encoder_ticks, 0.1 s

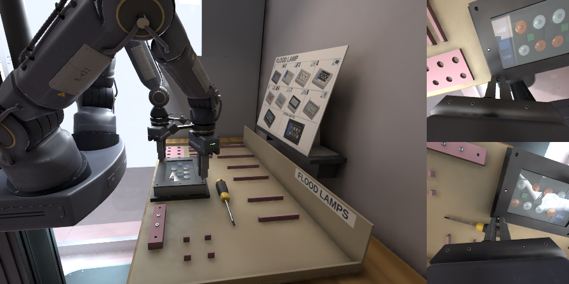R joints 12 50 40 106 -61 60 -137, 434 -89 84, 0 0 -100, -34 94 0, 7. L joints -58 43 -45 134 27 22 154, 299 115 66, 0 0 -100, -35 -94 0, 8. Torso joints 530. Base. Camera 369 -672 365, 15 94 -30, 99 -15 2
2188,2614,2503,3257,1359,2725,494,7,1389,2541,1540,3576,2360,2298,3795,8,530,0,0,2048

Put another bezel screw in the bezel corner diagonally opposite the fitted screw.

2187,2618,2500,3257,1356,2722,496,0,1391,2541,1542,3576,2361,2298,3794,0,530,0,0,2048
